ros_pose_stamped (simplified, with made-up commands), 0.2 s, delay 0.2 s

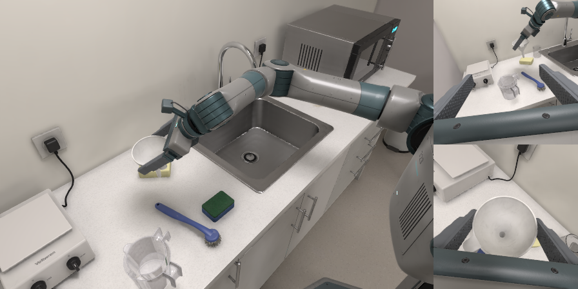R 778 27 1154, 72 3 -69, 19 -97 15, 109. L 401 420 1281, 79 -58 -22, -60 -80 -6, 128. Camera 407 529 1703, 25 -71 -66, -94 -33 0
right_pose: {position: {x: 0.7780, y: 0.0266, z: 1.1542}, orientation: {x: 0.911, y: 0.118, z: 0.393, w: 0.033}}
right_gripper: {position: 0.1093}
left_pose: {position: {x: 0.4013, y: 0.4197, z: 1.2806}, orientation: {x: 0.733, y: -0.265, z: 0.601, w: 0.178}}
left_gripper: {position: 0.1280}

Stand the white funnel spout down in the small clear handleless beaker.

right_pose: {position: {x: 0.8169, y: -0.0827, z: 1.1485}, orientation: {x: 0.918, y: 0.068, z: 0.389, w: 0.026}}
right_gripper: {position: 0.1070}
left_pose: {position: {x: 0.4012, y: 0.4199, z: 1.2805}, orientation: {x: 0.733, y: -0.265, z: 0.601, w: 0.178}}
